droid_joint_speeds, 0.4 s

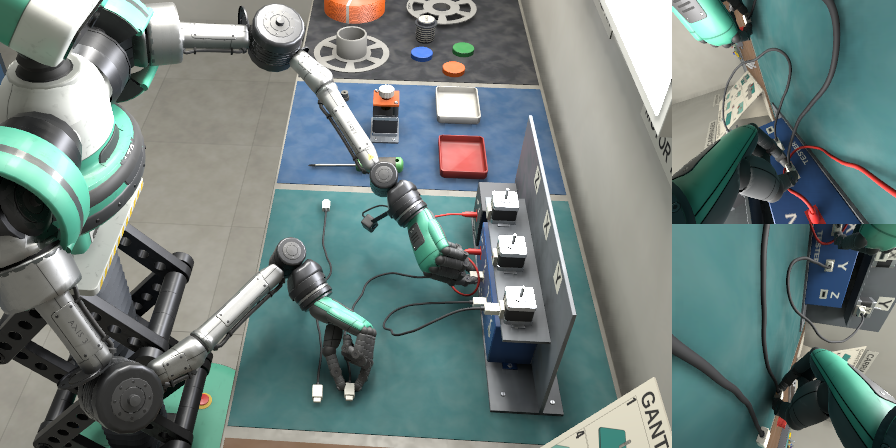R joints 28 24 -54 103 151 101 -158, 470 -202 876, 4 -81 -59, 100 5 0, 4, tips 15 33 124, 16 58 125, 7 45 62, -10 43 56, -22 42 51. L joints 88 24 -116 74 -20 -7 37, 666 7 920, 89 -3 -45, 9 99 13, 1, tips 20 -36 124, 16 -59 126, 7 -44 63, -10 -43 56, -22 -42 51. Torso joints 308. Base. Camera 499 -865 1840, -6 73 -68, 100 7 0

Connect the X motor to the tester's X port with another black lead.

[0.00, 0.00, 0.00, 0.00, 0.00, 0.00, 0.00, 1.00, 0.003, -0.001, 0.000, 0.000, 0.000, 0.000, 0.000, 0.000, 0.000, 0.000, 0.000, 0.000, 0.000, 0.000, 0.000, 0.05, -0.04, -0.07, -0.06, 0.02, 0.07, -0.01, 1.00, 0.000, 0.000, 0.000, 0.000, 0.000, 0.000, 0.000, 0.000, 0.000, 0.000, 0.000, 0.000, 0.000, 0.000, 0.000, 0.000, 0.000, 0.000, 0.000]
